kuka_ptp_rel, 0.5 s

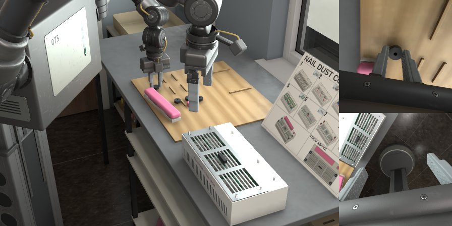R joints 148 -1 -146 96 -28 53 -173, 518 -99 434, 0 0 -100, 0 -100 0, 110. L joints 88 107 -130 118 -51 -18 45, 157 575 33, 0 0 -100, 77 64 0, 25. Torso joints 765. Base. Camera 752 -1014 988, -27 80 -54, 95 31 -1

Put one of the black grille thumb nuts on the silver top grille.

R: PTP_REL {A1 -0.20, A2 -0.21, A3 -0.12, A4 -0.52, A5 -0.01, A6 0.32, A7 -0.15}
L: PTP_REL {A1 0.40, A2 -3.53, A3 15.08, A4 7.05, A5 -15.85, A6 3.73, A7 13.60}
L: GRIP(0.0)
SET_torso({t1 -0.8})
